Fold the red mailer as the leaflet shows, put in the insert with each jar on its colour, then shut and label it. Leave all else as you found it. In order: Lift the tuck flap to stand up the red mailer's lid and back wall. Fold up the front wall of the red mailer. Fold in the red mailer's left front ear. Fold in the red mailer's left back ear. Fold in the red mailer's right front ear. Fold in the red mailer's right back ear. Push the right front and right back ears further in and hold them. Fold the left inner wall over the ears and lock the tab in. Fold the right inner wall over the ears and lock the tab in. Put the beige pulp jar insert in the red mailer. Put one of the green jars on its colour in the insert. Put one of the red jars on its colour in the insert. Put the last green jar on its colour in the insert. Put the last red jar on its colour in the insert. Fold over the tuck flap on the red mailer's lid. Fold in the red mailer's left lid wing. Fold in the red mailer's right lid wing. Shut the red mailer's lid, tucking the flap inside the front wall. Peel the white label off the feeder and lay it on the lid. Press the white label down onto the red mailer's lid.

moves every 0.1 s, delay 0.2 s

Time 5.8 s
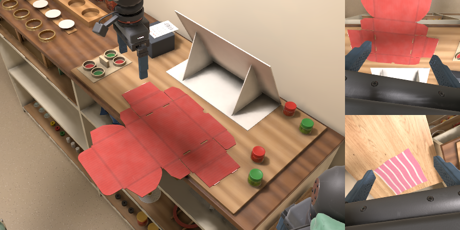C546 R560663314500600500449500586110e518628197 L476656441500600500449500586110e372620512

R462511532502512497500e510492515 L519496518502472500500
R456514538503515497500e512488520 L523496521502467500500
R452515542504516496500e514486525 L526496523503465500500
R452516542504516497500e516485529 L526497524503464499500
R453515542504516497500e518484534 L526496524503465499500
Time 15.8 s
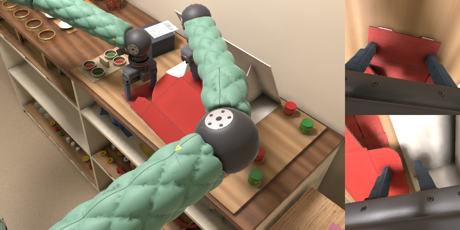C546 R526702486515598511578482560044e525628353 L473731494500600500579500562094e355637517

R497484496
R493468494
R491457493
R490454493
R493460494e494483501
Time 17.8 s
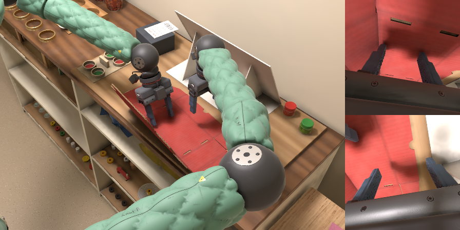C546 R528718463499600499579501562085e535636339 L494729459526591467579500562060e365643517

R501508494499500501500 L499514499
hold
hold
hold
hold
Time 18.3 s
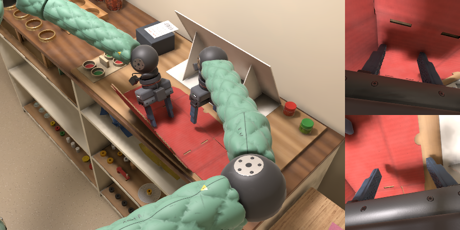C546 R528724460497600497579505562085e536641338 L494730459527590466579500562060e365644518

hold
R501498499
R501498498
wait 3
R499508500
R499517500
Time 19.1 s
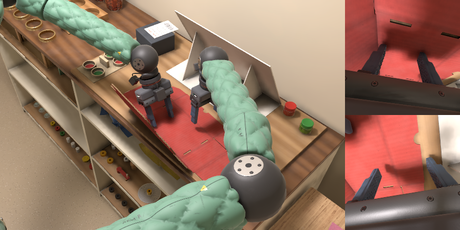C546 R529723460497600497579505562085e536641338 L494730459527590466579500562060e365645518

R499519500
R499513499
R499506499
R499501498
R497499496
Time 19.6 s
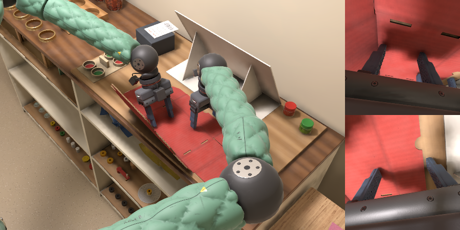C546 R528731460497600497579505562085e536645339 L494730459527590466579500562060e365645518

R494499495
R496499496
R497498497
R496493497
R496487496
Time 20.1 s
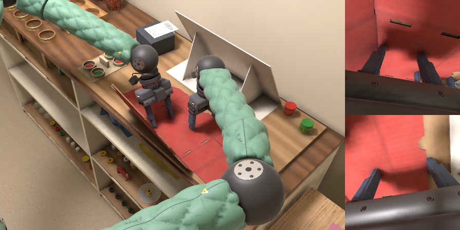C546 R527731459497600497579504562087e537645338 L494730459527590466579500562060e365645518

R494481495
R492480494
R493485494
R496495497
R502503501
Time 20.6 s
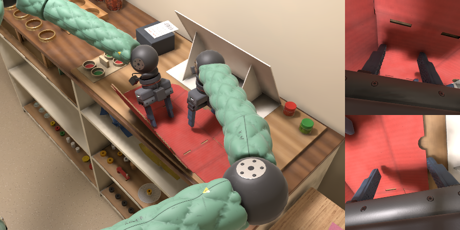C546 R526725458498600498579503562088e537641336 L494730459527590466579500562060e365644518

R506509504
R506513504
R505513503
R503508501
R501503500
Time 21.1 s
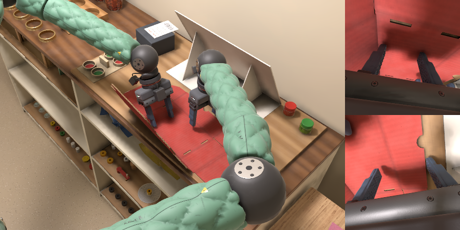C546 R528727460497600497579504562085e536643338 L494730459527590466579500562060e365645518

hold
hold
R497500496
R494502493
hold
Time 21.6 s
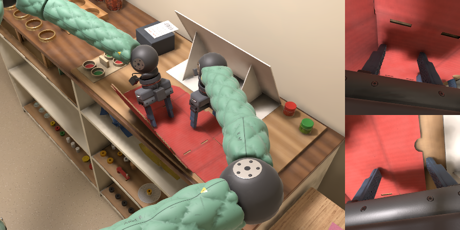C546 R528729460497600497579505562085e536645339 L494730459527590466579500562060e365645518

R497500497
R496494496
R494487495e498494502
R491481492
R487479489
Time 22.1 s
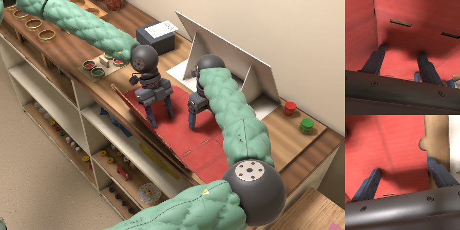C546 R527729459497600498579504562087e537644337 L494730459527590466579500562060e365645518

R483479486499500501507
R480482484
R477487481
R475493481
R474499480
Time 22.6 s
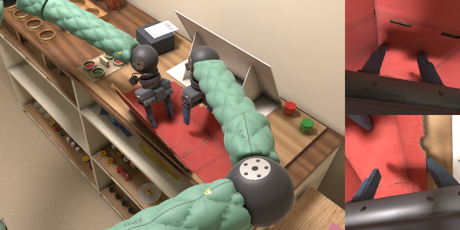C546 R522719455498600498579502562086e538636332 L494730459527590466579500562060e365645518

R476504481
R478510483
R482512486
R489508491
R496503496
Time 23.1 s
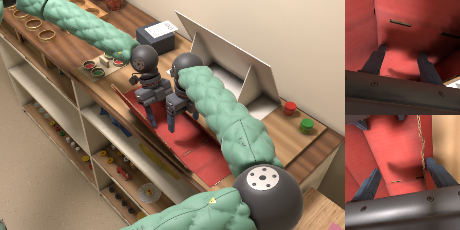C546 R510719445498600498579503562086e540635327 L494730459527590466579500562060e365645518

R505494503
R514485510e496500511
R522479515e495497512
R525477514501500501510
R529482500507500504506
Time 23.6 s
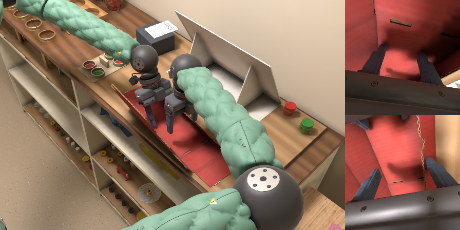C546 R511718446497600497579504562085e540634328 L494730459527590466579500562060e365645518

R533489482512501507515
R542495466517501509500 L500514498
R544499461519500510500
R535509465513500507500e513529445
R522516475506500503500e506519470
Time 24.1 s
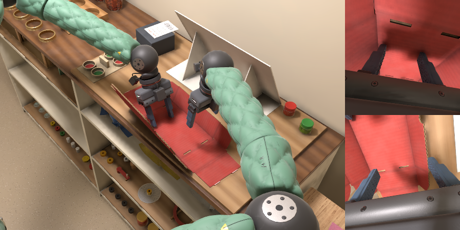C546 R527711443488599512579502562094e545638311 L494730459527590466579500562060e365644518

R509511488502500501500
R502503496
hold
R500499500
hold
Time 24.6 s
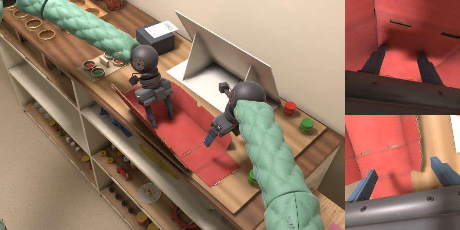C546 R538716432481595524579500562100e550646294 L494730459527590466579500562060e365645518

hold
hold
R500500499
hold
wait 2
R499512499
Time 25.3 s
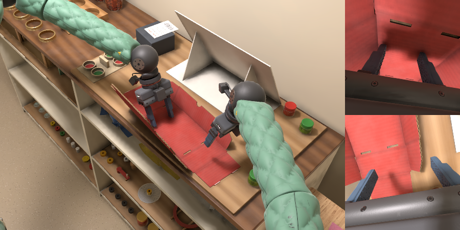C546 R538716432481595524579500562100e550646294 L494730459526590466579500562060e365645518

R498523498
R491521492
R482511486
R475503488
R469501494
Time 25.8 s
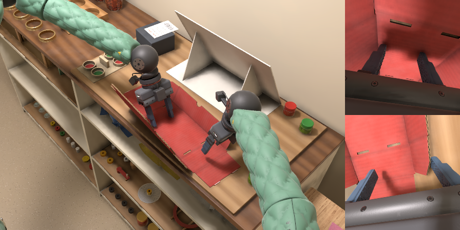C546 R537723431481595524579500562100e550650293 L494730459526590466579500562060e365645518

R469502508e499500515
R472502520e497498529
R474502527e496501535
R479502522e497507527
R495499502e500506505
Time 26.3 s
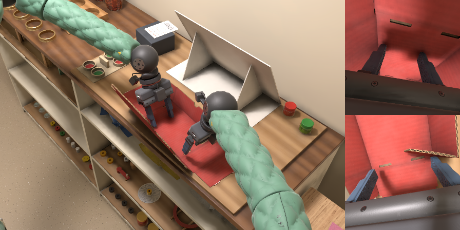C546 R522725433482595524579500561100e549648296 L494730459526590466579500562060e365644518

R515497477e503504478
R529495457e504502460
R532496449
R522497453
R507499461
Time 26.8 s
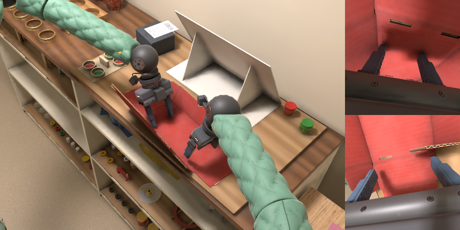C546 R526724425481595524579500562100e550648291 L494730459526590466579500562060e365645518

R487499470
R473499476e499497483
R471499496
R479499514
R496500524
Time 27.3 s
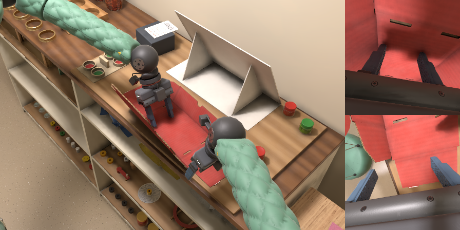C546 R523724408481595525579500562100e550648273 L494730459526590466579500562060e365645518

R512500526
R518500526
R515501527
R501503530e499505533
R487504532e498504536
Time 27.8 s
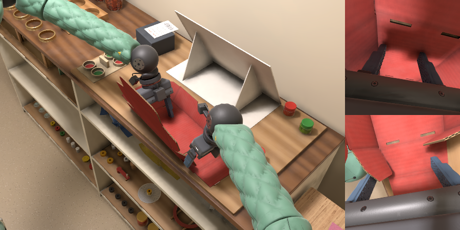C546 R525724421481595524579500562100e550649283 L494730459526590466579500562060e365645518

R481505531e497504536
R481507527e496504534
R482507523e496505530
R484506519e497508523
R490503511
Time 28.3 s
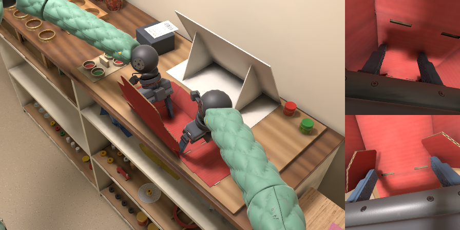C546 R518727436481595524579500562100e549649300 L494730459526590466579500562060e365645518

hold
hold
R500499499500500500510
hold
hold
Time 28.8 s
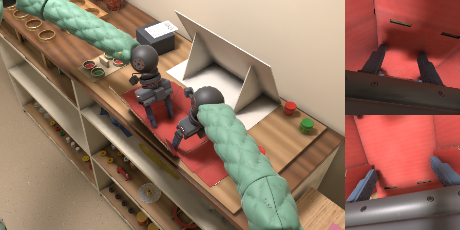C546 R515729440481595524579500562100e548651306 L494730459527590466579500562060e365645518

hold
R499499500500500500490
R496498505499500499490
R493497511498500498460
R492496514497500497500
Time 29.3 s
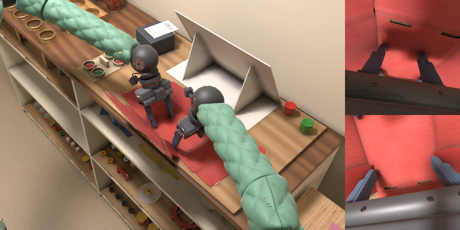C546 R515728441481595524579500562102e548650306 L494730459527590466579500562060e365645518

R494496512497501497460 L499512499
R497496508498500498476 L498504502
R499498505499500499489 L495495507
R500503501 L487490521503500502500
R499507499 L479486533504500503500e480495501
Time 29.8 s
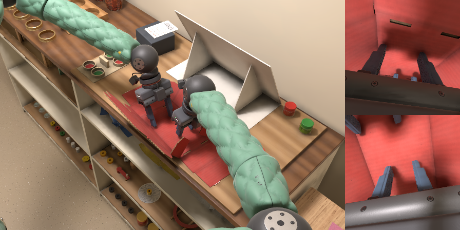C546 R512727447485597519579500562030e546647315 L494730459526590466579500561060e365645518

R499510498 L473484543505500503500e473495501
R499511498 L473485546505500503504e473499501
R500508498 L477488547505500504500e480499500
R500509498 L485491545504500504525
L503494540503500502500
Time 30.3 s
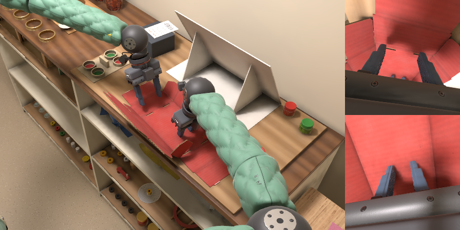C546 R512730448486597519579499561030e545649316 L483724477522593472579500562060e350643518

L519497532502500501516
L525499524
L524499519
L514498510
L504499503
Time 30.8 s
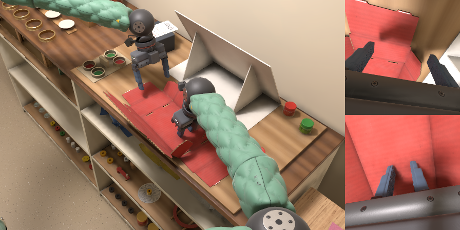C546 R512730448485597519579500561030e545649316 L486722497519595475579500561100e351642518

hold
hold
hold
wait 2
L501498498
hold
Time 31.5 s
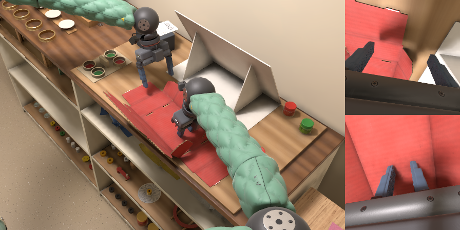C546 R512730448485597519579500561030e545649316 L489722500519595476579500562100e355642518

hold
hold
L501504493
L504508486e513502500
L508506479e519499499
L509501474e521496498
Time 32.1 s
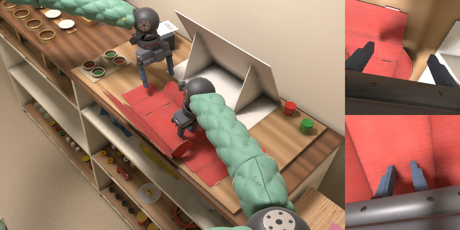C546 R512730448485597519579500561030e545649316 L489722500519595476579500562100e355643518

L497498474e508499499
L484498475
L480499475
L486500471
L501501468
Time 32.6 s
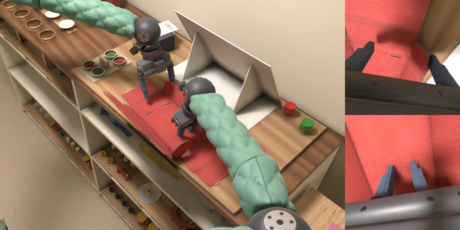C546 R512730448485597519579500561030e545649316 L491724489519595476579500562100e357641518

L514502466
L519502467
L516501472e529496497
L501499493
L484496517
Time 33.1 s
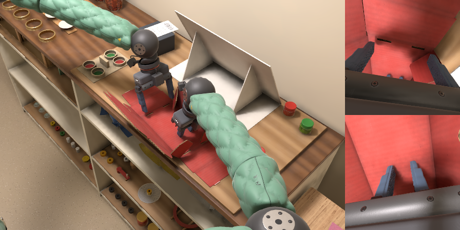C546 R512730448485597519579500561030e545649316 L490725474519595476578500562100e362640517

L469496536
L463495542
L464497535e462508501
L467498523
L468498501
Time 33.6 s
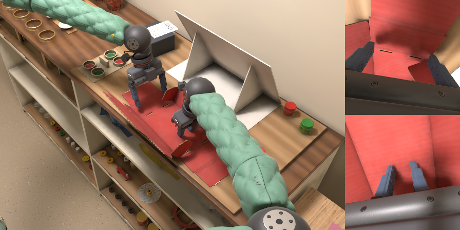C546 R512730448485597519579500561030e545649316 L482724481519595476579500562100e350643518

L467499484
L478498475
L492498476
L509499481e519495502
L521500487e531492502
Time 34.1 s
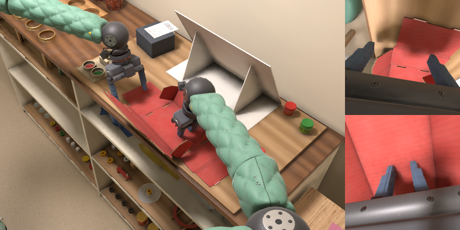C546 R512730448485597519579500561030e545649316 L466724481519595476579500562100e334646517

L528499501e533494502
L528499512e531497501
L529499511e531498501
L529502500e535497500
L528503485
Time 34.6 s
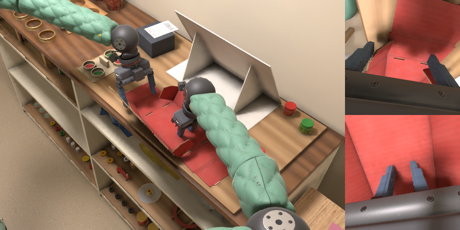C546 R512730448485597519579500561030e545649316 L476724479519595476579500561100e345643518

L526503476
L522504473
L518505476
L516506477
L513505480e525500497
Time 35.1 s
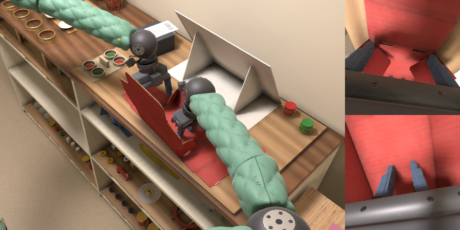C546 R512730448485597519579500561030e545649316 L488726474518595476579500561101e361641517

L507503487
L503500494500500500510
hold
hold
hold
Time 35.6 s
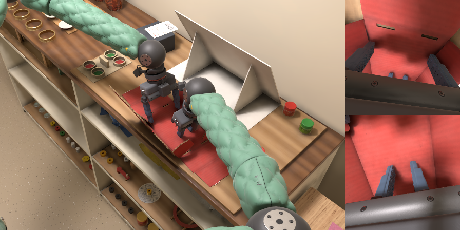C546 R512730448485597519579500561030e545649316 L495729466519595476579500561100e370640517

L498498501500500500493
L492491509
L485482519500499500490
L480474524
L480469524500500500495
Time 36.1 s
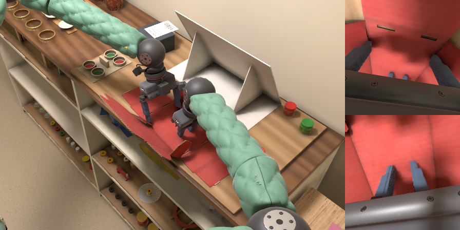C546 R512730448485597520579500561030e545649316 L494727467519595475579500561110e367640517

L490466515501501501500e490490499
L502466505503500504516
L514475500508500509500
L520486500510501512500
L515494500507501509500
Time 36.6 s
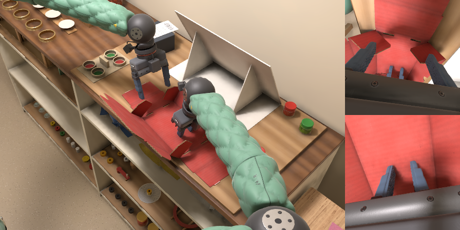C546 R512730448485597519579500561030e545649316 L488712477517596477579501562094e357635517

hold
L499499500501499500500
hold
L500498498
hold
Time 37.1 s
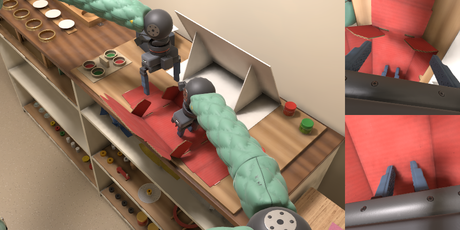C546 R512730448485597519579500561030e545649316 L493708478505599486578505562110e369629515

hold
hold
hold
L499508499498501503500
L498516499496501505500
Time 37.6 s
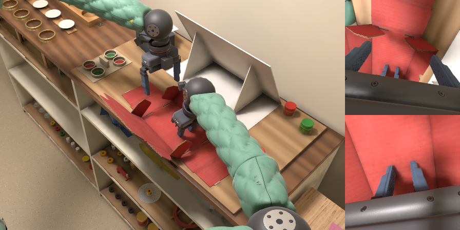C546 R512730448485597519579500561030e545649316 L493708477505599486578504562110e369629515

L499513499497500504500
L498504498
L494499494
L489499491
L486500489499500501500
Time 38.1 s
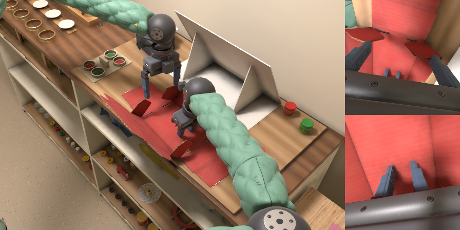C546 R512730448485597519579500561030e545649316 L492713477501598482578510561110e372631515

L486501489498500503500
L486502489497500505500e505500499
L488503490497500505500
L491505492500500500500
L495507496503500495500
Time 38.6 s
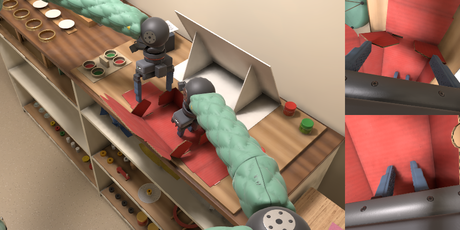C546 R512730448485597519579500561030e545649316 L486713472497598480578515561110e368632515

L497506498503500496500
L499503499
L504501502502500499500
L508500505503500497500
L511501507503500496500
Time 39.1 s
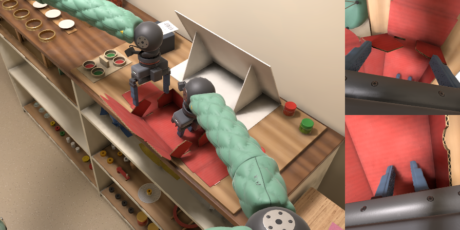C546 R512730448485597519579500561030e545649316 L484715471502599484579508561110e365632516

L511502507503500496479
L508505504
L503508499501500499461
L501509497
R500506498499500500514 L500508498501500500485
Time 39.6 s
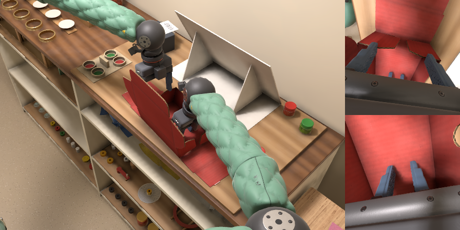C546 R512730448485597519579500561030e545649316 L489715474508599488579501561080e366632516

R500494498 L499510498
R500478497499500501529 L498511497500500501500
R499457496496500505500 L498511497499500501500
R498445494492500511511e497485505
R499442493490500515500
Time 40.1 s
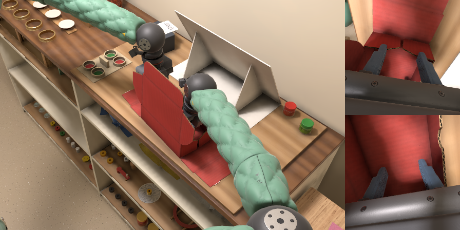C546 R512727447484597518579501561059e545647316 L489717474509599489579500562057e367632516

R498450491489500515500
R493465489491500511500
R486480487495499507500
R481492484
R479497482
